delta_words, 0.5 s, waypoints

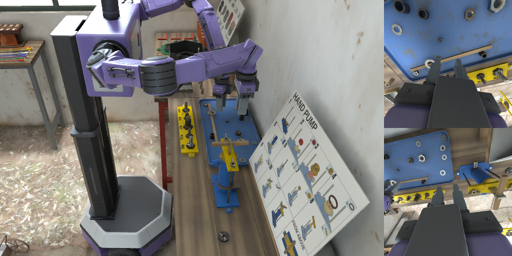R 189 659 955, 0 100 0, 9 0 -100, 24. L 148 829 1217, 5 100 -3, -42 -1 -91, 32. Base. Camera 931, 1 62 79, 100 -2 0

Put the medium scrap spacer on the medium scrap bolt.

R right 0 L right 106 down 46 away 33 tipnear 1 tipright 3 B500500500
